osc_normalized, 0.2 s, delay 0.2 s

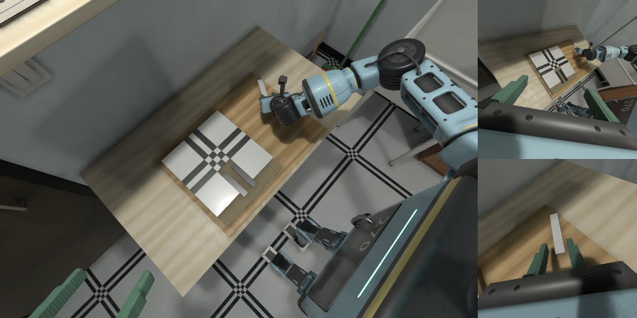R 572 -319 56, 63 -41 -65, -55 -84 0, 36. L 389 314 456, 38 -64 -67, -70 -67 25, 110. Base. Camera 294 136 806, 23 -23 -95, -73 -68 -1

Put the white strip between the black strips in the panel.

[0.022, -0.018, -0.084, 0.000, 0.000, 0.000, 0.35, 0.000, 0.000, 0.000, 0.000, 0.000, 0.000, -1.00, 0.000, 0.000, 0.000]
